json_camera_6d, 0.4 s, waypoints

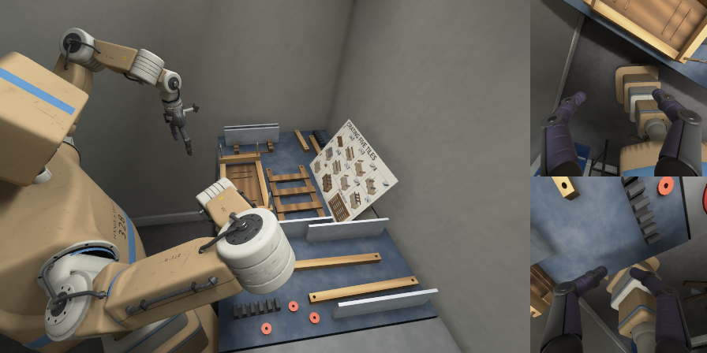R -94 269 729, -2 74 67, -34 62 -70, 32, tips 0 -25 146, 0 24 147. L -309 -121 907, -2 74 67, 63 54 -57, 100, tips 0 59 146, 0 -58 147. Base. Camera 821, 2 -74 -68
{"right": {"position": [-0.094, 0.269, 0.729], "rotation": [0.939, 0.245, -0.242, -0.343, 0.623, -0.703], "gripper": 0.032, "thumb": [0.000, -0.025, 0.146], "index": [0.000, 0.024, 0.147]}, "left": {"position": [-0.309, -0.121, 0.907], "rotation": [0.780, -0.409, 0.473, 0.625, 0.536, -0.567], "gripper": 0.100, "thumb": [0.000, 0.059, 0.146], "index": [0.000, -0.058, 0.147]}, "base": [0.000, 0.000, 0.000]}

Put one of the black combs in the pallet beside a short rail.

{"right": {"position": [-0.046, 0.323, 0.684], "rotation": [0.995, -0.048, 0.085, 0.095, 0.673, -0.733], "gripper": 0.040, "thumb": [0.000, -0.029, 0.146], "index": [0.000, 0.028, 0.147]}, "left": {"position": [-0.309, -0.121, 0.906], "rotation": [0.780, -0.410, 0.473, 0.625, 0.535, -0.568], "gripper": 0.100, "thumb": [0.000, 0.059, 0.146], "index": [0.000, -0.058, 0.147]}, "base": [0.000, 0.000, 0.001]}
